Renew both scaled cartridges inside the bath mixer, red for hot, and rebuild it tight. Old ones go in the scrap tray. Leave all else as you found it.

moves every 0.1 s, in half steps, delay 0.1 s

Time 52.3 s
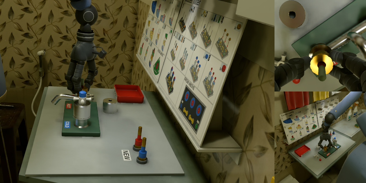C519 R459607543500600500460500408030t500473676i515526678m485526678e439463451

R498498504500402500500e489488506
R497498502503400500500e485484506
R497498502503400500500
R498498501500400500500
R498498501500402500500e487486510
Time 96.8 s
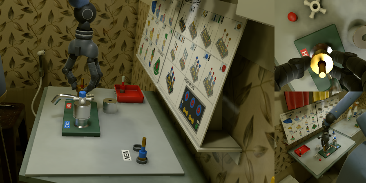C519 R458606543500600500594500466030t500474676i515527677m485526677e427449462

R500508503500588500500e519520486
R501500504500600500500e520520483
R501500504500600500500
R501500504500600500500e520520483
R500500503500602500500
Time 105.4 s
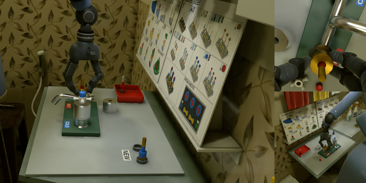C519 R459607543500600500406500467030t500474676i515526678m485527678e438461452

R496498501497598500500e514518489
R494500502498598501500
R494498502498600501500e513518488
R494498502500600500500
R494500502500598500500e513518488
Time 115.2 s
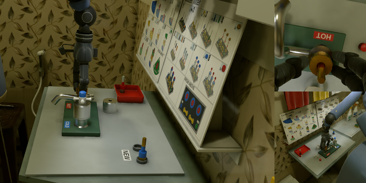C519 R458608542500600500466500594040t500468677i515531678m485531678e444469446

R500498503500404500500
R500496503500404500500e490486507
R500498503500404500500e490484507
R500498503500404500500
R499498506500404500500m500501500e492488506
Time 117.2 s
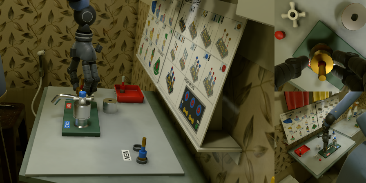C519 R458607543500600500575500434041t500467677i515531678m485532678e430452460

R498498501501410502500t500505500e490488513
R498498501500444500500t500505500i500499500m500500499
R497498502500478500500t500505498i500495498m500496498
R497500502t500514495i500488496m500488496
Rt500521491i500480493m500480494
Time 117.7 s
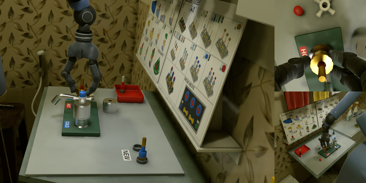C519 R458608543500600500599500490033t500472677i515528679m485529678e427449463

Rt500522491i500480493m500479494
Rt500522491
Rm500481494
Ri500481494
R498498501500502500500t500526489i500478492m500478492
R497498502500516500500t500532485i500473490m500473490
R498498504500534500500t500533484i500472489m500472489
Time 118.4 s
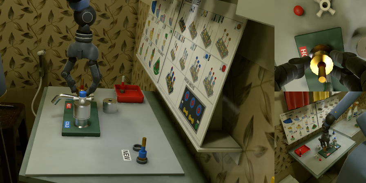C519 R458608543500600500599500489030t500474676i515526678m485527678e427449463

R498498504500562500500t500533484
R498498504500584500500e514516485
R500498503498596501500
R500498503498598501500e516518485
R500498503500600500500
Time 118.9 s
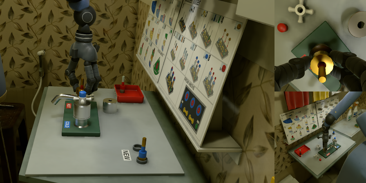C519 R458608543500600500576500435029t500474676i515526678m485526678e430452461

R498498501500600500500e517518482
R498498501500598500500
R498498501500598500500e515518484
R498498501500598500500
R497498502500598500500
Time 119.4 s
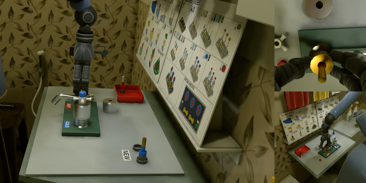C519 R459608543500600500495500400029t500474676i515526678m485526678e434456457

R497498502498598501500e515518486
R496498501498600501500
R496498501499598498500e514516485
R496498501499592498500
R496498501500578500500e512514489
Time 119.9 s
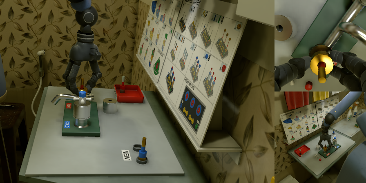C519 R459608543500600500419500442029t500474676i515526678m485526677e438461453

R496496501500564500500
R494498502500558500500
R494498502498556501500
R495496504498556501500e506510495
R495496504500556500500
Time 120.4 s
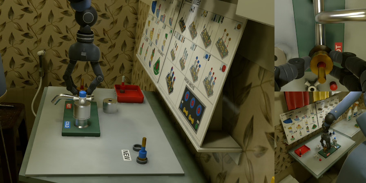C519 R459608542500600500400500500029t500474676i515525678m485526677e440464450

R494496502500556500500
R494496502500554500500e507510492
R495496504498554501500
R495496504498556501500
R495496504500556500500e506512491
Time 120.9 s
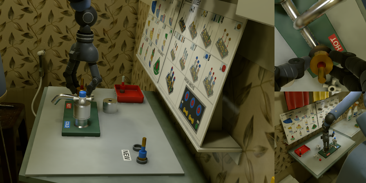C519 R459608542500600500413500549029t500474676i515525678m485526677e442466449

R494496502500556500500
R494496502500556500500
R495496504500556500500e508510494
R495496504498556501500
R495496504498556501500
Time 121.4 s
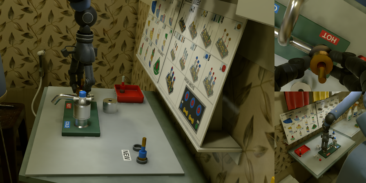C519 R459608542500600501449500586029t500474676i515525678m485526677e443469447

R495496504499556498500e505510494
R494496502499556498500
R495496504500558500500
R497496502500554500500e505510494
R497496502500540500500
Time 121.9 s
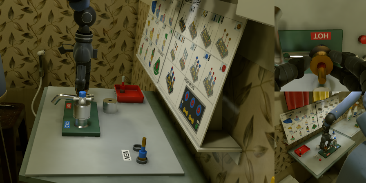C519 R458608542500600500498500600029t500474676i515524677m485527678e445471445

R500498503500496500500
R500498503
hold
hold
hold
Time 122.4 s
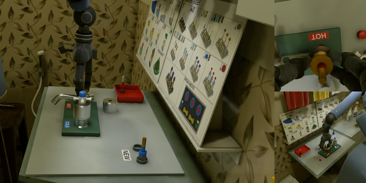C519 R458608542500600501505499600029t500474676i515524677m485527678e445472445

R500498503498510501500
R498498504497520500500
R498498504499524498500
R500498503500526500500
R500498503500528500500
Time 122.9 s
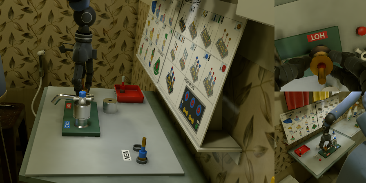C519 R458608542500600500515500599029t500474676i515524677m485527678e446472445

R500498503500528500500e502504499
R500498503500524500500
R500498503500518500500
R501498502500514500500t500534484i500477491m500469489
R503498500497512500500
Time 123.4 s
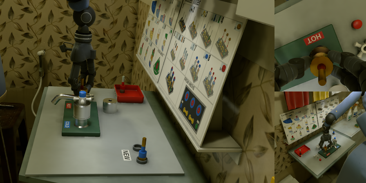C519 R457608542500600500533500595028t500474676i515522677m485528678e446473445

R503498500497510500500
R503498500500510500500
hold
hold
R498498501500500500500
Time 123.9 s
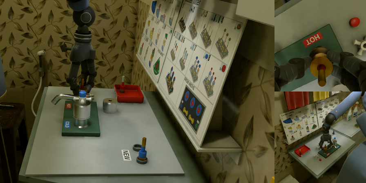C519 R457608542500600500539500592028t500474676i515521677m485528678e446473445

hold
hold
hold
R497498502500500500500
hold
hold
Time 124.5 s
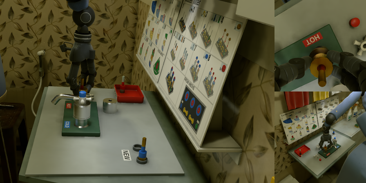C519 R457608542500600501538499592028t500474675i515521677m485528678e446473444

hold
Rt500532485i500481492m500469488
R501498502498502501500t500516495i500491497m500485496
R504498499498504501500t500499500i500501500m500500501
R504496499497504500500t500498500i500502500m500501500
R504498499t500497500i500502500m500502500
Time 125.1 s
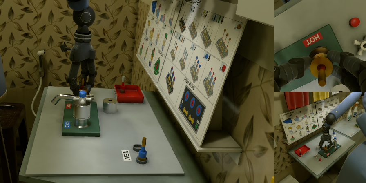C519 R457608542500600500539500592031t500473676i515523678m485530679e446473444

Rt500497499i500503499m500503499
R503498500500502500500t500497500m500503500
Ri500502500
Rt500499500i500501500m500499500
R498498501m500499500
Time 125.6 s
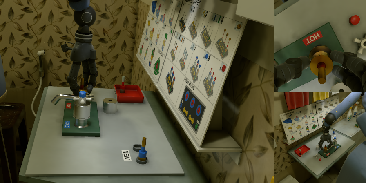C519 R458608542500600500540500591039t500469676i515528677m485532678e446473445

Rt500501500
R498488501
R498472501t500501500
R500458503500496500500t500490501i500512500m500508500
R502452503500492500500t500489501i500515500m500509500e476476491
R516462505500486500500t500490501i500512501e482480499
R533478508498480501500t500495500e495492506
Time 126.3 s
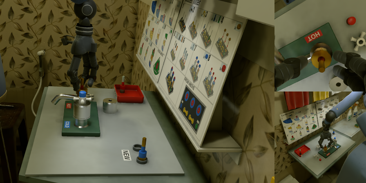C519 R459601542500600500538500593051t500463676i515536678m485537678e443469443

R549500509498474501500e510504513
R558516511500468500500e519512518
R561524512502466499500e523516520
R560530510500464500500e525520524
R557532510499466498500e525522524
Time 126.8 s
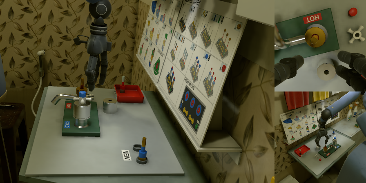C519 R472601544499600500514500599061t500458676i515542678m485541678e445470447

R553534511500468497500e524522522
R542528509500474497500e519516518
R528520507502482499500e514512515
R515512504499490498500e511510504
R504504502e506506501
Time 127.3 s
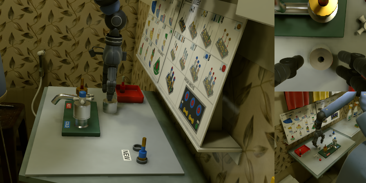C519 R484609546499600500488500599061t500458676i515541678m485541678e450474453

Re502502499
hold
R498498501500500500500
hold
R500500503
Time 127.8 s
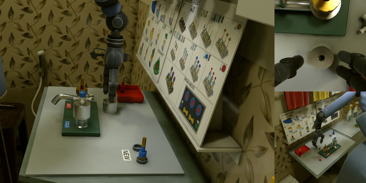C519 R485610546500600499486501599061t500458676i515541678m485541678e450475454

R498510504
R498522504
R497530502
R498532501t500505500i500495500m500495500
R498526501t500503500i500497500m500497500
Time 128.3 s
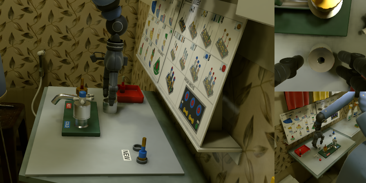C519 R485615546500600499486501599061t500458676i515541678m485541678e452477455

R498516501t500508499i500494499m500494499e508510501
R497508502t500502500i500498500m500498500e503504500
Rt500507499i500494499m500494499
Rt500499500i500499500m500500501
Rt500504500i500496500m500496500
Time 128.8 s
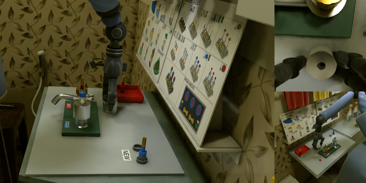C519 R485619546500600499486500599049t500464676i515536678m485536678e454480455

Rt500502500i500498500m500498500
Rt500508499i500494499m500494499
Rt500513497i500490498m500490498
Rt500515496i500489497m500489497
Rt500515496i500488497m500487497
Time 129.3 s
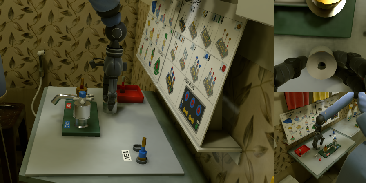C519 R485619546500600500486500599044t500467676i515533678m485534678e454480455

hold
hold
R500486503
R498470501
R497448502500498500500
R491430502500496500500e470462490
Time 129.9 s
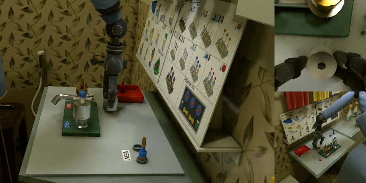C519 R485615546500600500486500599044t500467676i515533678m485534678e453478455

R483414500500494500500e459450488
R472408499500494500500e454448485
R459412498500494500500e452452479
R449420498500494500500e453458477
R445436496498494501500e459468478
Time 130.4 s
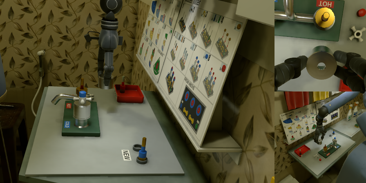C519 R478593545501600500480500598044t500467676i515533678m485534678e442465450

R448454497498496501500e468476481
R456478498498496501500e482488486
R468494501e493496490
R483502500e500502493
Re502504496
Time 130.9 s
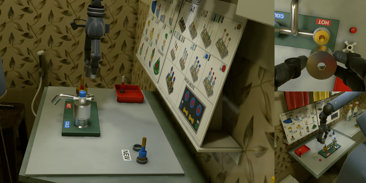C519 R467586544501600500477501597044t500467676i515533678m485534678e434459446

hold
hold
R482498499
R466498495
R460498493
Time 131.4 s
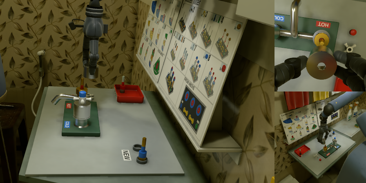C519 R465586543500600499477501597044t500467676i515533678m485534678e433459446

R465500493e494498485
R476514498e502504493
R488526501e513512498
R494532502e520518500
R498530501e520518500
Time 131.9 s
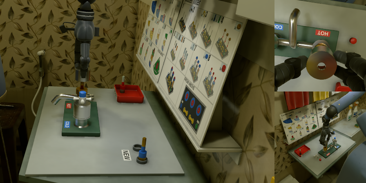C519 R459590542500600499477501597044t500467676i515533678m485534678e433460443

R497530502e518518501
R497526502e518516501
R498518501e514512499
R498510501e508508497
R498506501
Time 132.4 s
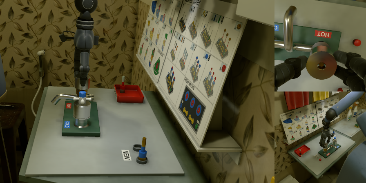C519 R459597542500600499477501597044t500467676i515533678m485534678e438463445

R498504501
R500504503
R498504504
hold
hold
